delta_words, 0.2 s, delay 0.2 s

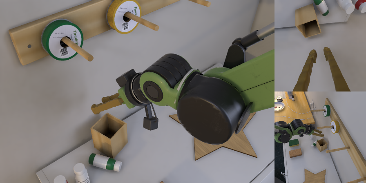R -95 530 494, -57 71 42, -64 -6 -77, 21. Camera 732, -1 70 72, 100 1 0

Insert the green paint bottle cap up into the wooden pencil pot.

R right 15 down 10 near 13 tipnear 10 cw 12 tipleft 5 open 21
